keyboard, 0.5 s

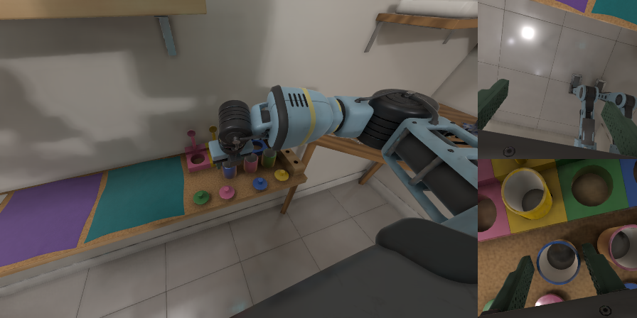R -33 382 353, -12 94 33, 94 1 33, 58. L -400 201 -11, 0 100 0, 94 0 35, 110. Base. Head -20 46. Camera 440, 0 72 70, 100 0 0

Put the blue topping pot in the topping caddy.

R> f9
